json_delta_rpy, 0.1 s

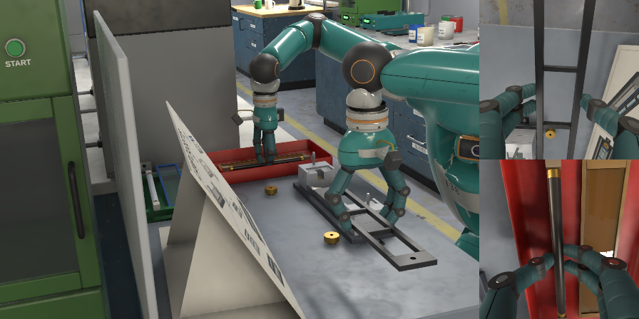R 358 -431 852, 0 -4 -100, -33 -94 4, 8, tips 0 -13 145, 12 12 146, -12 12 146. L 569 115 944, 0 0 -100, 94 -33 0, 50, tips 0 33 145, 12 -34 146, -12 -34 146. Base. Camera 1182 711 1334, -52 -79 -32, -83 56 -6

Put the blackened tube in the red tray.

{"right": {"position": {"x": 0.0, "y": -0.3, "z": -2.3}, "grip": 0.00}, "left": {"grip": 0.28}}
